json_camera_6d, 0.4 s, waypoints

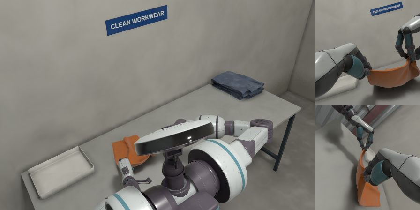R -31 286 1653, -29 63 72, -92 2 -38, 1, tips 19 45 153, 31 61 154, 6 72 155. L -184 353 1571, -10 10 99, 48 88 -4, 0, tips 20 -50 153, 31 -63 155, 7 -61 154. Base. Camera 2176, -4 -81 -58
{"right": {"position": [-0.031, 0.286, 1.653], "rotation": [0.255, 0.775, -0.578, -0.923, 0.017, -0.384], "gripper": 0.001, "thumb": [0.019, 0.045, 0.153], "index": [0.031, 0.061, 0.154], "middle": [0.006, 0.072, 0.155]}, "left": {"position": [-0.184, 0.353, 1.571], "rotation": [0.872, -0.471, 0.133, 0.479, 0.877, -0.038], "gripper": 0.000, "thumb": [0.020, -0.050, 0.153], "index": [0.031, -0.063, 0.155], "middle": [0.007, -0.061, 0.154]}, "base": [0.000, 0.000, 0.000]}

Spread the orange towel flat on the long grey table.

{"right": {"position": [-0.029, 0.290, 1.653], "rotation": [0.256, 0.775, -0.578, -0.923, 0.018, -0.385], "gripper": 0.000, "thumb": [0.025, 0.075, 0.141], "index": [0.028, 0.041, 0.145], "middle": [0.007, 0.060, 0.150]}, "left": {"position": [-0.183, 0.356, 1.571], "rotation": [0.874, -0.467, 0.139, 0.476, 0.878, -0.044], "gripper": 0.000, "thumb": [0.025, -0.078, 0.141], "index": [0.028, -0.041, 0.145], "middle": [0.007, -0.053, 0.150]}, "base": [0.000, 0.000, 0.000]}
